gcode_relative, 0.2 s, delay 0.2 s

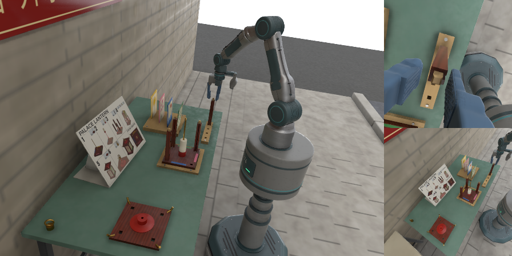R 219 -456 216, 0 0 -100, -91 42 1, 33. Base. Camera 847 1110 985, -26 -82 -51, -96 24 11

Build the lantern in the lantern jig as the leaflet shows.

G91 G1 X1.7 Y0.2 Z-4.7 A0.0 B0.0 C0.0 S28.0
